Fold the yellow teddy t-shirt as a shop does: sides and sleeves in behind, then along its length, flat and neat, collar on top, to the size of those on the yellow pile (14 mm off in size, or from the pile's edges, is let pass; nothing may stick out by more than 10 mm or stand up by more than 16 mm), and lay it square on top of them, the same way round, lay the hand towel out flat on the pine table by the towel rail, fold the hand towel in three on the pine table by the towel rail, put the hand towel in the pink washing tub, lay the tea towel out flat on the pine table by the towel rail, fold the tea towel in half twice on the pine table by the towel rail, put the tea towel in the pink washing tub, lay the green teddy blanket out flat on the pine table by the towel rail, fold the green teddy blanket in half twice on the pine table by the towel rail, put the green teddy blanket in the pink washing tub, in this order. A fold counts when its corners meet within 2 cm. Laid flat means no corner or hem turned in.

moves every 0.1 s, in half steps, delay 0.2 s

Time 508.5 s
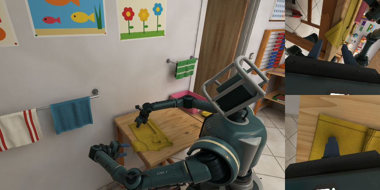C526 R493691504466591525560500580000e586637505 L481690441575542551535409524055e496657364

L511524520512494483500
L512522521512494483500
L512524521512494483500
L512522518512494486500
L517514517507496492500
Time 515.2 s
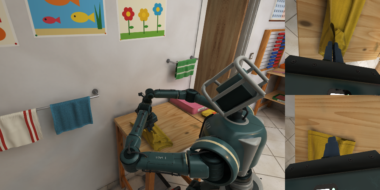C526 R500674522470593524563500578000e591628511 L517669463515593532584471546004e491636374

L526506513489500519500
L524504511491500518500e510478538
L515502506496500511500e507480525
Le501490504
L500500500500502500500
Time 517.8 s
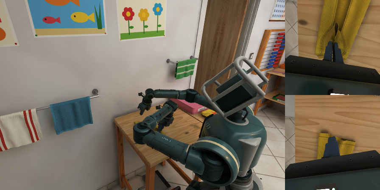C526 R500674522470593524563500578000e591628511 L532676470470595511586522546004e503625404

L512522506491500520500e534488539
L511530504486500524500e545478546
L508534504487500528500e549492548
R500500500499500498500 L505532503489500527500e547504542
L503526500489500522500
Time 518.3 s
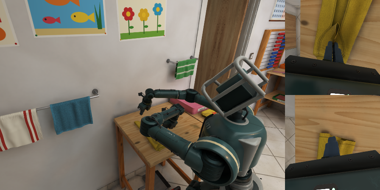C526 R500674522470593524563500578000e591628511 L535682471452588502579543543004e513623415

L502516499494500512500
L500504500
L500500500500500500500
hold
hold
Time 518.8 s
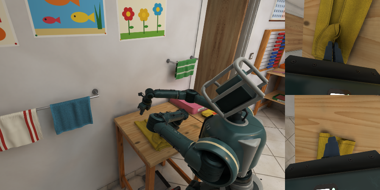C526 R500674522471593523563500578000e591629511 L535688472438579496571558539004e520624422

hold
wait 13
L500498500500500500506
hold
L500498500500500500507
L500498500
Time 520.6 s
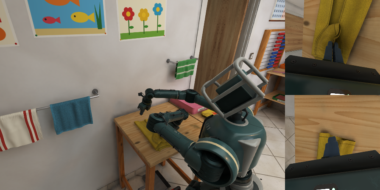C526 R500674522471593523563500578000e591629511 L536688472438579496571558539006e520624422

L500496500
L506490501
L513484500e508478504
L516480500e513472507
L516480500499500498503e511470504
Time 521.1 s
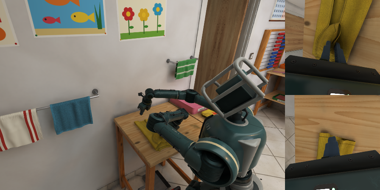C526 R500674522471593523563500578000e591629511 L536686472439579496571558539013e520624422

L507478499506502488500e490468488
L496476498512504477500e465468466
L492472496514506473500e450482453
L493472498513506472500e447494450
L493472498515504470500e453496451
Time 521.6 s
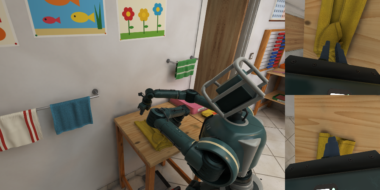C526 R500674522471593523563500578000e591629511 L538680471447585502578547541016e516615417

L489474493515504470495e449502443
L471482474510502471500e441510427
L451492455507500471500e435514406
L442496447507500471500
L440494445507500471495
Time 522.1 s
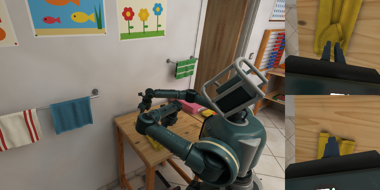C526 R500674522471593523563500578000e591629511 L535674469470594513588522542011e505615404

L442496444506500472500
L442496444506500472495
L442494444507500471500
L446494449507500474500
L466496468503500485500
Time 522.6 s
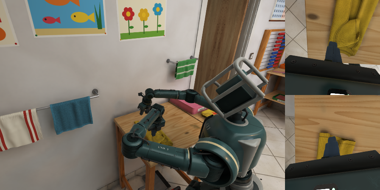C526 R500674522471593523563500578000e591629511 L518672452498598521590493542000e490623369

L490498490501500494500
hold
L498500501
R506500498 L497502503
R539498491490506500500 L489502522503508507500
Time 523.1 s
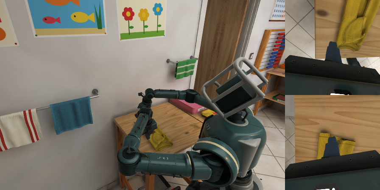C526 R500674522471593523563500578000e591629511 L512672447508597523589482542000e490625362

R577496484480512501500 L481502543508518517500e502492532
R597496481474516500500 L479502553509522521500
R599496479473516501500 L476500553509522521500
R598496478473514501500 L475500551509522521500
R598496478472514500500e595508532 L476502553509522521500
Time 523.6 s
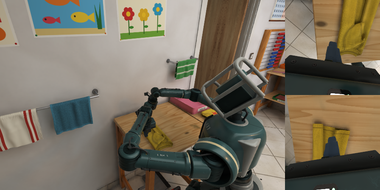C526 R514673519472595514568510572000e603630518 L508672454502596527594490531000e490624367

R598496478472516500500 L477502552511522520500
R591494473473516499500 L476502553509522518500
R562500453479522499500 L481506562507520515500
R530510432484528500500 L484512572503516510500
R514514422487532500500 L486514575502514509500e519502562
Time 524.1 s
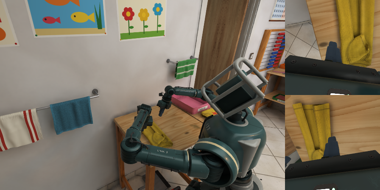C526 R541671512471595494578528556000e631634526 L501673470491593536599507509000e492625379

R511512422488532502500 L486514575502514509500e523500564
R511510422488532502500 L487512577502516509500
R513512423490532500500 L487514577502516506500
R511512424490532500500 L487514577502514506500
R508512427488530502500e478508495 L489514573503514507500
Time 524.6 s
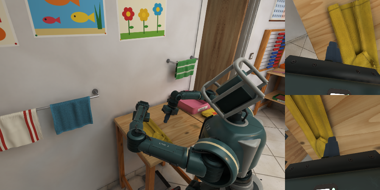C526 R544674494468594491589533530000e631636526 L498676489489592538599514496000e497626393

R489518442488528502500e469508494 L500522554502512509500
R472526459491524502500 L511530532502510506500
R462530466491520502500 L515534522502510506500
R463528470493518501500 L515534519502510506500
R476524483496512501500 L512528511
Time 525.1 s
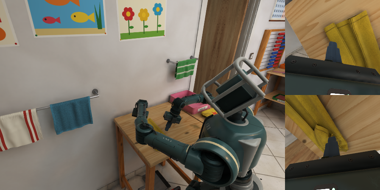C526 R543679477465593491593536502000e623639525 L497681504489591541597519484000e506630407

R492524493 L504520505
R500526500 L500518500
R501526502 L500518500
R500526500 L500518500
R500522500 L500516500
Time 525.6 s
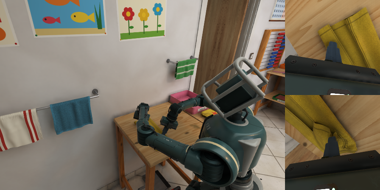C526 R538686473464593491593536493000e618643523 L499688507488590542595522480000e508634409

R500514500 L500512500
hold
hold
R500504500499500498500
hold
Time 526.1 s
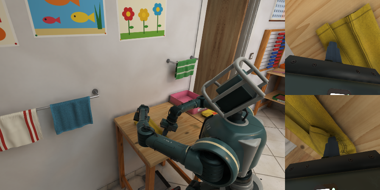C526 R538690473463593491593536493000e619646522 L499692507488590542595522480000e508636410

hold
R511504504504488499500 L496502485498488494500
R520504509510476500500 L490502472497476487500
R526506513512470498500 L490502465499472486500
R524506514510468497500 L491504463499472486500
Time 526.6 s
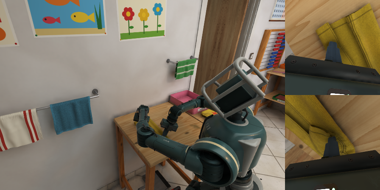C526 R539690473464593491593536499000e619645522 L498692505488591541597519485000e507636409

R523504515510468497500e516484507 L493502462496470485500e483494473
R523504515513470497500 L496502463496470485500e483492475
R521504516513470497500 L497502461497470487500e482496471
R521504516510470497500 L499504460497472487500e482498468
R518504516510468497500 L501504460497472487500
